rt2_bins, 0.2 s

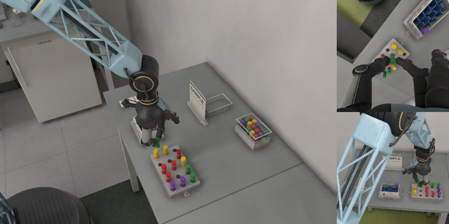R 623 -375 150, 5 2 -100, 83 55 6, 13, tips 0 -19 176, 30 107 171, 0 17 178, -30 100 174. Base. Camera 349 -1009 910, 34 65 -68, 86 -50 -5

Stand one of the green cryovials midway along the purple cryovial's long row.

0 136 153 131 129 129 102 255 128 128 128 128 125 129 128 128 128 128 127 128 128 128 128
